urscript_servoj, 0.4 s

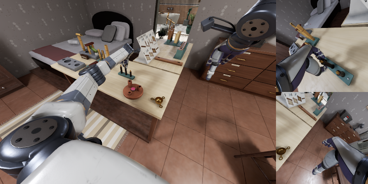R joints 110 27 -84 97 -105 90 -111, 576 -53 342, 0 0 -100, 100 0 0, 96, tips 15 -12 123, 21 106 124, 4 106 125, -13 107 122, -28 104 102. L joints 74 40 -61 46 32 -76 65, 725 531 111, 3 5 -100, -50 -86 -6, 26, tips 15 -26 124, 23 -68 125, 7 -68 125, -10 -40 66, -21 -39 59. Torso joints 651. Camera 120 40 564, 60 35 -72, 50 -86 0
servoj([1.9252, 0.4656, -1.4698, 1.6846, -1.8317, 1.5681, -1.9359]) # right
rq_move(0) # right
set_thumb([0.015, -0.012, 0.123]) # right
set_index([0.021, 0.106, 0.124]) # right
set_middle([0.004, 0.106, 0.125]) # right
set_ring([-0.013, 0.107, 0.122]) # right
set_little([-0.028, 0.104, 0.102]) # right
servoj([1.2866, 0.6949, -1.0631, 0.7960, 0.5577, -1.3184, 1.1388]) # left
rq_move(186) # left
set_thumb([0.015, -0.026, 0.124]) # left
set_index([0.023, -0.068, 0.125]) # left
set_middle([0.007, -0.068, 0.125]) # left
set_ring([-0.010, -0.040, 0.066]) # left
set_little([-0.021, -0.039, 0.059]) # left
set_torso([0.651])

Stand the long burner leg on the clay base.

servoj([1.2656, 0.6915, -1.0608, 0.7903, 0.5507, -1.2971, 1.1517]) # left
rq_move(185) # left
set_middle([0.006, -0.068, 0.125]) # left
set_ring([-0.010, -0.040, 0.065]) # left
